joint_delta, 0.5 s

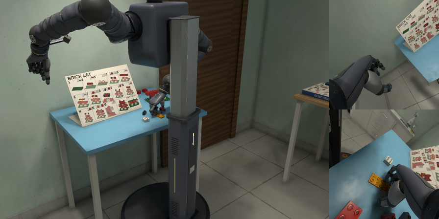R joints -14 59 -55 113 45 -21 -35, 179 -184 4, 1 0 -100, 25 97 0, 26, tips 17 18 106, 16 75 108, 6 44 74, -10 40 66, -21 39 59. L joints 62 129 -77 131 114 -37 -28, 291 449 373, 0 0 -100, -94 34 0, 31, tips 15 -15 124, 15 -78 125, 6 -43 74, -10 -40 66, -21 -40 59. Torso joints 830. Base. Camera -778 1125 722, 52 -76 -39, -82 -57 -1

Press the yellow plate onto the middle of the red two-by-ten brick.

R509490488480509510487496t500504500i500496499m500500500r500500500l500500500 L500500500500500500500501t500500500i500500500m500500500r500500500l500500500 B500500500
